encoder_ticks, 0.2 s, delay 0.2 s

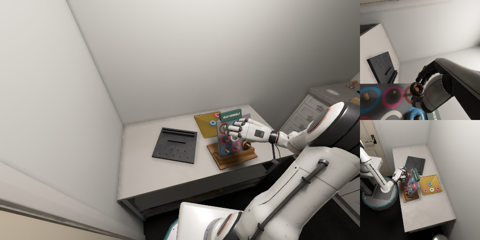R joints 39 28 114 -73 -110 30, 563 -63 257, 65 47 -59, -20 86 46, 47, tips 22 30 176, 33 99 178, 9 99 178, -14 58 89, -30 56 81. Torso joints 578. Base. Head 8 45. Camera 23 166 848, 71 10 -70, 13 -99 0
2489,2363,3347,1218,801,2388,47,22,30,176,33,99,178,9,99,178,-14,58,89,-30,56,81,578,0,0,2048,2136,2555

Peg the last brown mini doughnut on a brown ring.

2469,2391,3326,1229,813,2379,44,21,33,177,34,97,178,9,100,177,-14,58,89,-30,56,81,578,0,0,2048,2136,2555
